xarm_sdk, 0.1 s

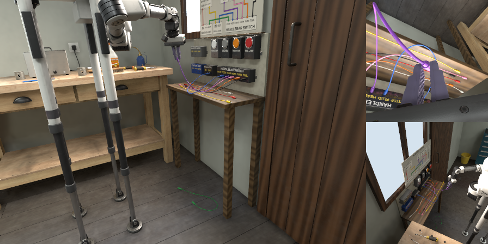R 516 -130 994, 25 21 -95, -64 77 0, 10. Base. Camera -112 -1271 1061, 46 82 -33, 86 -50 -5
arm.set_servo_cartesian([516.4, -129.7, 993.7, -179.8, 19.0, -140.0])
arm.set_gripper_position(80)
base.move(0.0, 0.0, 0.0)

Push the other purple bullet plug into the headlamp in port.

arm.set_servo_cartesian([552.7, -135.8, 997.5, -180.0, 22.7, -149.1])
arm.set_gripper_position(0)
